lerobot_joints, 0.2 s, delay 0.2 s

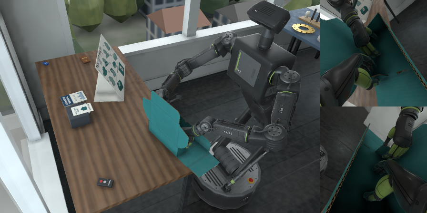R joints 51 21 -57 71 80 -66 -58, 517 -42 17, 7 1 -100, 0 100 1, 77, tips 16 0 124, 21 91 125, 4 92 125, -12 92 121, -27 93 108. L joints 73 40 -96 98 63 -38 -4, 509 92 51, 21 11 -97, -40 91 1, 32, tips 15 -25 124, 21 -76 125, 4 -68 125, -13 -68 121, -27 -70 109. Torso joints 441. Base. Camera 1064 842 1134, -36 -66 -66, -89 45 3
{"right_j1.pos": 50.6, "right_j2.pos": 21.4, "right_j3.pos": -57.0, "right_j4.pos": 71.3, "right_j5.pos": 79.8, "right_j6.pos": -66.2, "right_j7.pos": -58.4, "right_grip.pos": 80, "right_thumb_x.pos": 15.9, "right_thumb_y.pos": -0.2, "right_thumb_z.pos": 123.8, "right_index_x.pos": 21.4, "right_index_y.pos": 91.5, "right_index_z.pos": 125.2, "right_middle_x.pos": 4.2, "right_middle_y.pos": 92.3, "right_middle_z.pos": 125.3, "right_ring_x.pos": -12.3, "right_ring_y.pos": 92.2, "right_ring_z.pos": 121.3, "right_little_x.pos": -27.4, "right_little_y.pos": 92.6, "right_little_z.pos": 108.0, "left_j1.pos": 73.4, "left_j2.pos": 40.2, "left_j3.pos": -95.9, "left_j4.pos": 97.9, "left_j5.pos": 63.2, "left_j6.pos": -38.4, "left_j7.pos": -3.7, "left_grip.pos": 34, "left_thumb_x.pos": 14.8, "left_thumb_y.pos": -24.6, "left_thumb_z.pos": 124.3, "left_index_x.pos": 21.4, "left_index_y.pos": -75.6, "left_index_z.pos": 124.8, "left_middle_x.pos": 3.8, "left_middle_y.pos": -68.1, "left_middle_z.pos": 125.3, "left_ring_x.pos": -12.6, "left_ring_y.pos": -68.1, "left_ring_z.pos": 121.4, "left_little_x.pos": -27.2, "left_little_y.pos": -70.2, "left_little_z.pos": 109.4, "t1.pos": 440.7, "forward.pos": 0.0, "left.pos": 0.0, "turn_left.pos": 0.0}

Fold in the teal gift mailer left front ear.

{"right_j1.pos": 49.9, "right_j2.pos": 20.9, "right_j3.pos": -57.4, "right_j4.pos": 69.7, "right_j5.pos": 79.5, "right_j6.pos": -65.3, "right_j7.pos": -59.7, "right_grip.pos": 65, "right_thumb_x.pos": 13.8, "right_thumb_y.pos": 6.9, "right_thumb_z.pos": 125.0, "right_index_x.pos": 21.1, "right_index_y.pos": 92.1, "right_index_z.pos": 125.2, "right_middle_x.pos": 4.0, "right_middle_y.pos": 91.6, "right_middle_z.pos": 125.6, "right_ring_x.pos": -12.2, "right_ring_y.pos": 91.9, "right_ring_z.pos": 121.4, "right_little_x.pos": -27.5, "right_little_y.pos": 93.9, "right_little_z.pos": 107.1, "left_j1.pos": 78.1, "left_j2.pos": 44.9, "left_j3.pos": -92.0, "left_j4.pos": 105.5, "left_j5.pos": 66.9, "left_j6.pos": -43.0, "left_j7.pos": -1.4, "left_grip.pos": 56, "left_thumb_x.pos": 14.8, "left_thumb_y.pos": -6.7, "left_thumb_z.pos": 124.3, "left_index_x.pos": 21.4, "left_index_y.pos": -86.1, "left_index_z.pos": 125.6, "left_middle_x.pos": 3.8, "left_middle_y.pos": -83.1, "left_middle_z.pos": 125.3, "left_ring_x.pos": -12.5, "left_ring_y.pos": -81.7, "left_ring_z.pos": 122.4, "left_little_x.pos": -27.2, "left_little_y.pos": -88.3, "left_little_z.pos": 109.4, "t1.pos": 440.3, "forward.pos": 0.3, "left.pos": 0.1, "turn_left.pos": 0.0}
